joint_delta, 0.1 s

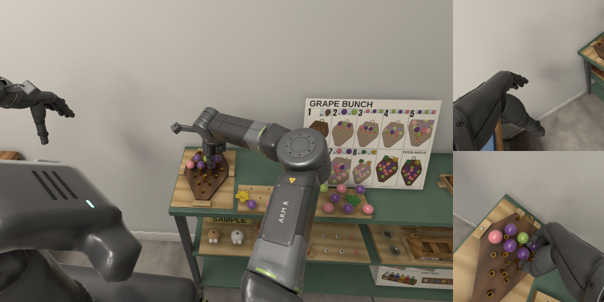R joints 112 19 -114 80 88 -63 60, 581 -66 67, -23 -1 -97, 97 4 -23, 20, tips 14 23 124, 15 71 125, 6 44 68, -10 41 60, -22 40 54. L joints -11 122 37 106 104 -66 36, 466 333 289, 0 0 -100, -100 0 0, 96, tips 15 12 123, 21 -106 124, 4 -106 125, -13 -107 122, -28 -104 102. Torso joints 240. Base. Camera -26 -205 714, 71 10 -70, 11 -99 -2

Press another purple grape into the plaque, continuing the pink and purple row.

R516511497532469511532499t500502500i500498500m500500504r500500503l501499503 L501500500501500500500500 B500500500
